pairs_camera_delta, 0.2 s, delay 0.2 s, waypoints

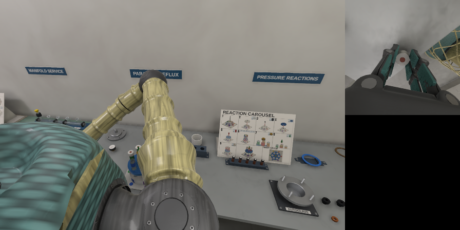R -448 352 873, 4 85 53, 32 49 -81, 28. Base. Camera 789, -4 -84 -54

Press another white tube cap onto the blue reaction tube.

position x=+47 y=-69 z=-39 rotation rx=+0.1 ry=+0.5 rz=+0.2 grip=-13 | base forward=+0 left=+0 turn_left=+0.0
